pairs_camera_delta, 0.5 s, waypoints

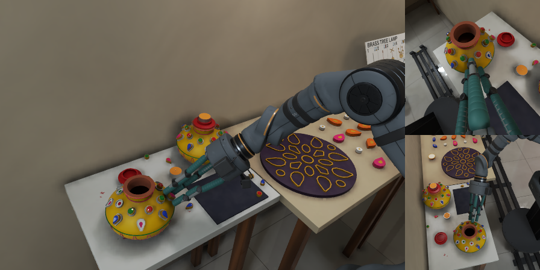R -71 147 760, -78 57 26, -44 -80 40, 26. Base. Camera 1426, 7 -80 -59

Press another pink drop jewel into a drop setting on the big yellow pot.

position x=+8 y=-29 z=+55 rotation rx=+5.8 ry=+4.5 rz=-10.7 | base forward=+0 left=+0 turn_left=+0.0
